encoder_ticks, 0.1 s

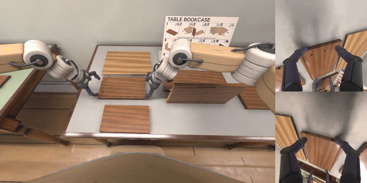R joints 82 13 -93 86 -63 -22 -26, 474 -48 38, 33 25 -91, -94 0 -34, 80, tips 0 -48 146, 0 48 146. L joints 90 44 -106 100 -50 -12 -41, 475 237 39, 33 -25 -91, 94 -1 34, 78, tips 0 48 146, 0 -46 146. Torso joints 460. Base. Head 1 55. Camera 97 2 537, 57 0 -83, 1 -100 0
2986,2190,987,3023,1332,1793,1758,80,0,-48,146,0,48,146,3075,2548,842,3188,1480,1917,1587,78,0,48,146,0,-46,146,460,0,0,2048,2054,2678

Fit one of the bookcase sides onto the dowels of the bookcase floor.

2985,2171,989,3009,1337,1791,1763,80,0,-49,146,0,48,146,3072,2531,846,3186,1482,1912,1602,80,0,48,146,0,-48,147,460,0,0,2048,2054,2678
